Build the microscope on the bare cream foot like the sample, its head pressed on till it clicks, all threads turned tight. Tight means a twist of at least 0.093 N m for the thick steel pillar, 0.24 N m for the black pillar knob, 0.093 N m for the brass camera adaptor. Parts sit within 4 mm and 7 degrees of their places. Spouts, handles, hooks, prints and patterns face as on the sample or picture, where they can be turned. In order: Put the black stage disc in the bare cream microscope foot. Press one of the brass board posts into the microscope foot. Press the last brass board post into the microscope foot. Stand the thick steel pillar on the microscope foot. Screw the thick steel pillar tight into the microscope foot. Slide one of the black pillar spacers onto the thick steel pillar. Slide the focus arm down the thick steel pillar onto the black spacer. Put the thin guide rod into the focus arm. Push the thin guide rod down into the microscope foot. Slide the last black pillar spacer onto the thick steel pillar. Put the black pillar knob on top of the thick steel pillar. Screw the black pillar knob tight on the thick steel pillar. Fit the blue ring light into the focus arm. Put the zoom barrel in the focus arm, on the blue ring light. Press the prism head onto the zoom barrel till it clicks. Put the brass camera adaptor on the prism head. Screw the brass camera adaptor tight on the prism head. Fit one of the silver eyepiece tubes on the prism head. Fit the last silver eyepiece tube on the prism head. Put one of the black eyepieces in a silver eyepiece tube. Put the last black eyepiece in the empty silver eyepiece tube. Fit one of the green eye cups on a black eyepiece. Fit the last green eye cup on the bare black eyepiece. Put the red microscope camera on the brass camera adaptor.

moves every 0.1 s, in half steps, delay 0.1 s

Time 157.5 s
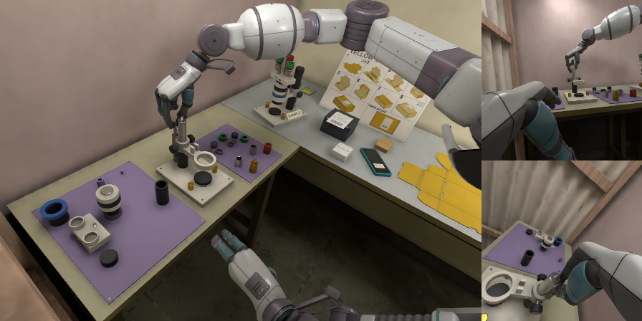C541 R465618423496600499420496440000t523546653i525570655m509556579e594545467 L521651339494573568578545457119t521514652i530370654m506370654e624658216

R500506500
R500508500
R500510500
R500510500
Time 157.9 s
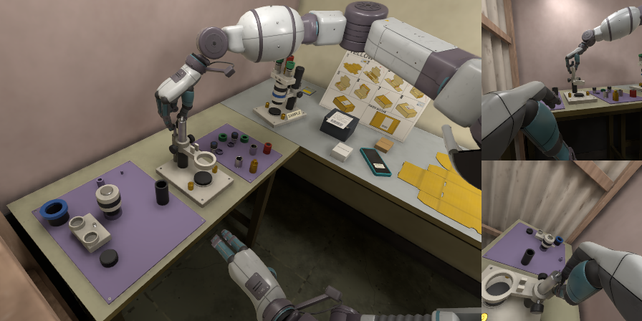C541 R465620423496600499420496440000t523546653i525570655m509556579e594546467 L521651339494573568578545457119t521514652i530370654m506370654e624658216

hold
hold
R503506501
R503502501
